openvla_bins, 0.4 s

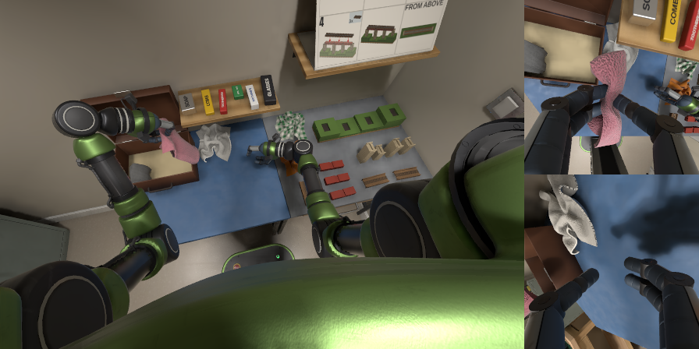R -37 -78 952, -63 17 76, 74 44 51, 31, tips 0 -24 146, 12 24 147, -12 23 147. L -305 -126 673, 9 5 99, 94 -32 -7, 3, tips 0 9 142, 12 -10 144, -12 -10 144. Base. Camera 939, 0 -41 -91

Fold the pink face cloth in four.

128 128 128 128 128 128 62 128 128 128 128 128 128 128 128 128 99 127 129 137 126 127 0 128 128 128 128 128 128 128 128 128 128 128 128
